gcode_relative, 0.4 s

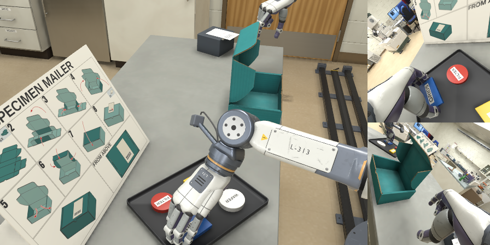R 621 -289 936, 15 14 -98, 72 67 21, 45, tips 15 6 124, 15 88 125, 7 43 74, -10 40 66, -21 39 59. L 687 454 799, 0 0 -100, -57 -82 0, 71, tips 15 -8 126, 21 -94 127, 4 -94 125, -13 -94 122, -28 -95 107. Base. Camera 568 912 1374, 23 -79 -57, -96 -28 0

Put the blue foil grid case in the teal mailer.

T1 G91 G1 X0.0 Y0.0 Z0.0 A0.0 B0.0 C0.0 S45.3
T2 G91 G1 X-4.0 Y-7.8 Z24.6 A0.1 B-0.2 C-0.8 S55.5
T2 M100 (thumb) -0.7 -2.7 -0.5
T2 M100 (index) 0.1 3.4 -1.5
T2 M100 (middle) 0.0 2.4 -0.1
T2 M100 (ring) 0.0 1.1 -0.1
T2 M100 (little) 0.4 3.2 1.4
